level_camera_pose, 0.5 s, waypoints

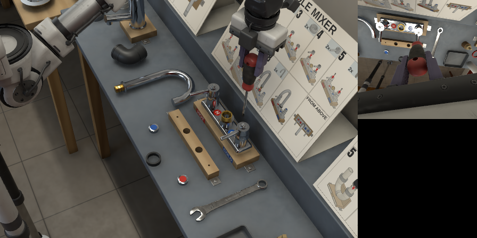R 161 791 804, -4 100 -4, 74 1 -67, 31. Base. Camera 1108, 0 77 64, 100 0 0
R540698451496600496574501433031 B500500500

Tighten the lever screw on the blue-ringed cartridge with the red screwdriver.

R541700450497600496573500432000
